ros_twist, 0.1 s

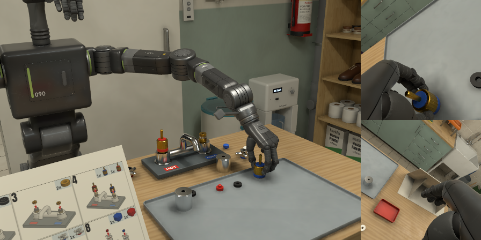R 436 39 1341, 0 0 -100, 100 0 0, 96, tips 15 -12 123, 21 106 124, 4 106 125, -13 107 122, -28 104 102. L 679 477 883, -1 0 -100, -97 -22 1, 26, tips 15 -26 124, 24 -69 126, 6 -66 125, -10 -43 56, -22 -41 51. Camera 1453 -177 1402, -84 43 -34, 46 88 -4

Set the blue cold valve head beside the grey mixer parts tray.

right_twist: {linear: {x: 0.000, y: 0.000, z: 0.000}, angular: {x: 0.00, y: 0.00, z: 0.00}}
right_gripper: {position: 0.096}
right_thumb: {thumb_x: 0.000, thumb_y: 0.000, thumb_z: 0.000}
right_index: {index_x: 0.000, index_y: 0.000, index_z: 0.000}
right_middle: {middle_x: 0.000, middle_y: 0.000, middle_z: 0.000}
right_ring: {ring_x: 0.000, ring_y: 0.000, ring_z: 0.000}
right_little: {little_x: 0.000, little_y: 0.000, little_z: 0.000}
left_twist: {linear: {x: 0.000, y: 0.000, z: 0.000}, angular: {x: 0.00, y: 0.00, z: 0.00}}
left_gripper: {position: 0.027}
left_thumb: {thumb_x: -0.005, thumb_y: 0.048, thumb_z: 0.010}
left_index: {index_x: 0.005, index_y: -0.026, index_z: 0.006}
left_middle: {middle_x: 0.000, middle_y: -0.025, middle_z: 0.005}
left_ring: {ring_x: 0.000, ring_y: 0.000, ring_z: 0.000}
left_little: {little_x: 0.000, little_y: 0.000, little_z: 0.000}
